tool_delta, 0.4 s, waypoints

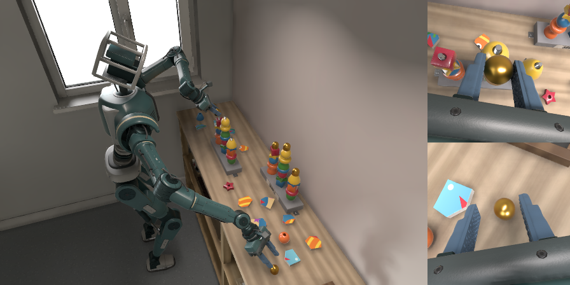R 199 1092 628, 59 72 -37, -53 0 -85, 49. L -3 847 1304, 68 72 13, 19 0 -98, 32. Base. Camera 1166, -2 63 78, 100 3 0

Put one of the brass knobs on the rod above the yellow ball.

R502502502499501500500 L504499503500500500468 B500500500
